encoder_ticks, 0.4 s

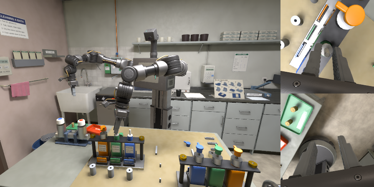R joints 114 44 -124 74 -78 21 131, 579 -469 253, 0 1 -100, -25 -97 -1, 38. L joints 98 20 -110 65 -63 12 -78, 695 203 197, 21 -15 -97, -59 -81 0, 20. Torso joints 832. Base. Camera 1114 702 553, -75 -61 -25, -63 78 0
3341,2551,634,2885,1160,2289,3540,38,3167,2279,799,2783,1330,2179,1157,20,832,0,0,2048

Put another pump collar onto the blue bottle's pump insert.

3341,2550,635,2886,1160,2289,3542,38,3213,2347,826,2876,1276,2181,1209,20,832,0,0,2048
